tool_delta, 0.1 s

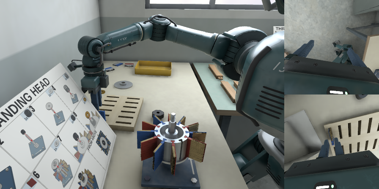R -158 361 625, 0 100 1, 15 -1 99, 19. L 488 274 -75, 1 100 0, -90 1 43, 110. Base. Camera 449, 0 45 89, 100 0 0

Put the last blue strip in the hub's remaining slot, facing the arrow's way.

R500499519500500500500 L500500500 B500500500
